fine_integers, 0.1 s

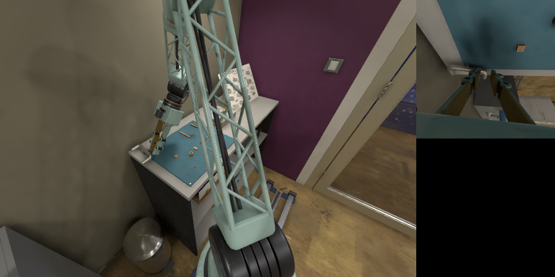R 619 -178 55, 11 56 -82, -98 19 0, 32. Head -53 39. Camera 31 141 618, 46 -62 -63, -80 -60 0
61896,-17825,5495,-16677,20320,5185,3182,-9294,6852

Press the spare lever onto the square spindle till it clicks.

61996,-17133,5595,-16677,20319,5182,2883,-9276,6834
